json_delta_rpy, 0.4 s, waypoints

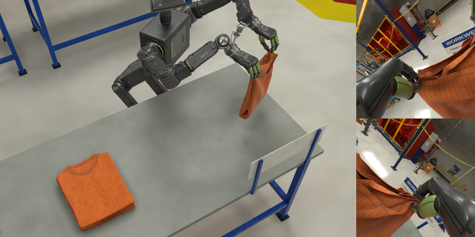R 611 -158 406, 38 0 -92, 92 -1 38, 2, tips 14 41 122, 21 58 125, 3 58 125, -12 53 122, -28 55 109. L 609 50 402, 37 -2 -93, -93 5 -37, 1, tips 18 -42 122, 21 -59 126, 4 -56 125, -13 -51 122, -28 -53 109. Base. Camera 1007 -1514 1721, -33 55 -77, 86 51 -1

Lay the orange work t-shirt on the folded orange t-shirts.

{"right": {"position": {"x": 0.1, "y": 0.0, "z": 0.0}, "grip": 0.00, "thumb": {"thumb_x": 3.9, "thumb_y": 19.7, "thumb_z": -8.8}, "index": {"index_x": -0.8, "index_y": -12.9, "index_z": -5.0}, "middle": {"middle_x": 0.9, "middle_y": -6.3, "middle_z": -2.6}, "ring": {"ring_x": 0.0, "ring_y": 0.7, "ring_z": 0.0}, "little": {"little_x": 0.1, "little_y": 0.2, "little_z": 0.0}}, "left": {"position": {"x": -0.1, "y": 0.2, "z": 0.1}, "grip": 0.00, "thumb": {"thumb_x": 0.0, "thumb_y": -19.3, "thumb_z": -8.9}, "index": {"index_x": -1.1, "index_y": 16.3, "index_z": -6.4}, "middle": {"middle_x": 0.9, "middle_y": 6.6, "middle_z": -2.8}, "ring": {"ring_x": 0.0, "ring_y": -0.4, "ring_z": -0.3}, "little": {"little_x": 0.1, "little_y": 0.0, "little_z": 0.0}}, "base": {"forward": 0.1, "left": 0.1, "turn_left": 0.0}}
